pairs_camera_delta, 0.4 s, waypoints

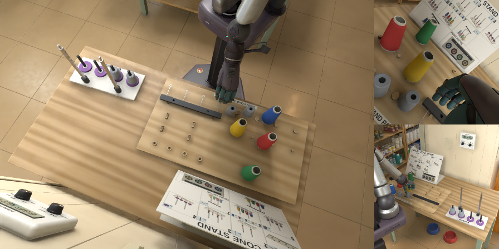R 163 -127 849, -3 34 94, -12 93 -34, 51, tips 15 14 124, 22 79 125, 4 80 126, -12 80 122, -28 83 110. Base. Camera 871, 2 -34 -94

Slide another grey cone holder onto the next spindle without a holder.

position x=+106 y=+50 z=+15 rotation rx=+0.1 ry=-3.3 rz=-10.1 grip=+1 thumb thumb_x=+0 thumb_y=+0 thumb_z=+0 index index_x=+0 index_y=+0 index_z=+0 ring ring_x=+0 ring_y=+0 ring_z=+0 little little_x=+0 little_y=+0 little_z=+0 | base forward=+0 left=+0 turn_left=+0.0
